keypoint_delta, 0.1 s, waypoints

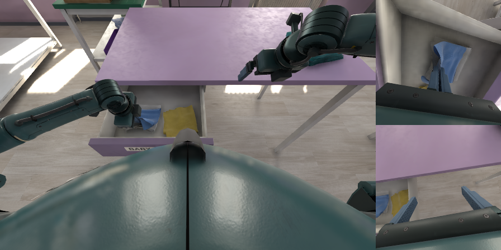R 224 321 388, -5 87 50, 100 0 9, 110. L -202 487 340, -1 95 30, 1 -30 95, 3. Base. Head 0 57. Camera 1249, 0 84 54, 100 0 0

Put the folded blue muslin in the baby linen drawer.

R499500501 L498509503502505486502500494 B500500500 E500498
